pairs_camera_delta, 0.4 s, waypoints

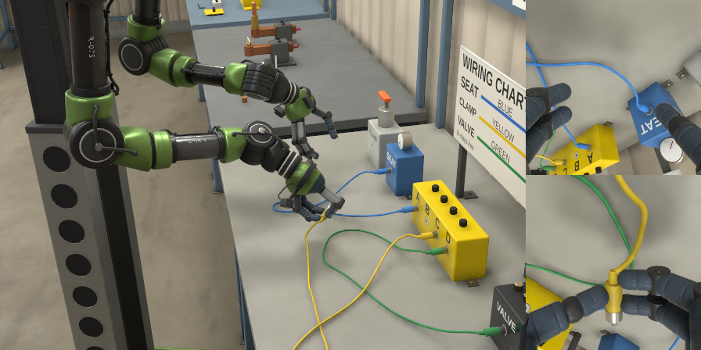R 141 95 1541, 46 74 48, -75 4 66, 7, tips 0 -12 127, 12 12 131, -12 12 130. L 149 -79 1743, 51 82 28, 63 -57 53, 75, tips 0 47 146, 12 -46 147, -12 -45 147. Base. Camera 849, -5 -89 -45

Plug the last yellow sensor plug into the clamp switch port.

R: position x=-1 y=+0 z=+0 rotation rx=+0.0 ry=+0.0 rz=+0.0 grip=-7 thumb thumb_x=+0 thumb_y=+10 thumb_z=-6 index index_x=+0 index_y=-9 index_z=-5 middle middle_x=+0 middle_y=-9 middle_z=-5 | L: position x=-1 y=+0 z=+0 rotation rx=-0.2 ry=-0.1 rz=-0.2 grip=-1 thumb thumb_x=+0 thumb_y=+0 thumb_z=+0 index index_x=+0 index_y=+0 index_z=+0 middle middle_x=+0 middle_y=+0 middle_z=-1 | base forward=+1 left=+13 turn_left=+13.5
